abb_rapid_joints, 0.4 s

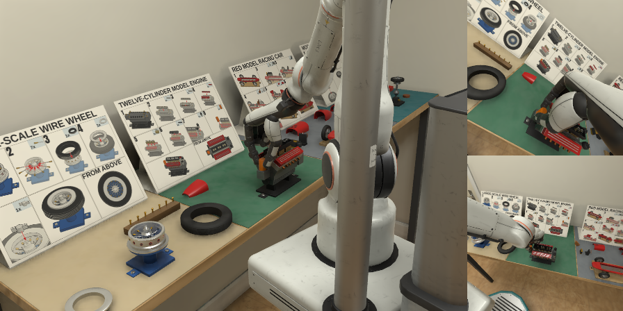R joints 31 -4 137 52 37 -104, 485 -115 115, 4 2 -100, 97 25 5, 4, tips 26 47 177, 23 83 178, 9 63 98, -14 59 88, -31 58 79. Torso joints 527. Base. Camera -469 675 641, 75 -54 -38, -60 -80 -5
MoveAbsJ [31.1,-4.1,137.5,51.5,36.9,-104.1], vmax, fine, tool0;
g_MoveTo 4.4;
Set_thumb [26.1,47.3,176.5];
Set_index [22.8,82.9,178.2];
Set_middle [9.2,63.0,98.3];
Set_ring [-13.7,59.2,87.5];
Set_little [-30.9,57.6,79.3];
Set_torso [526.9];
Set_base [0.0,0.0,0.0];

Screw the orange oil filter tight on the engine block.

MoveAbsJ [31.2,-4.1,137.3,51.3,36.8,-104.0], vmax, fine, tool0;
g_MoveTo 7.5;
Set_thumb [9.9,46.5,176.0];
Set_index [33.6,84.8,178.1];
Set_middle [9.2,62.9,97.4];
Set_ring [-13.8,59.1,86.6];
Set_little [-30.6,57.6,79.5];
Set_base [-0.2,0.1,0.0];
